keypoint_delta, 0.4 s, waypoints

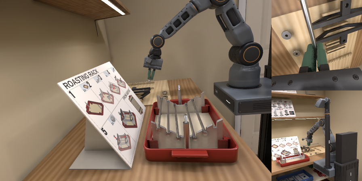R 56 186 873, -28 96 5, -95 -29 14, 7. Base. Camera 332, -4 28 96, 99 14 0

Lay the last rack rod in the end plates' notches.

R550480361519503496531511495 B500500500
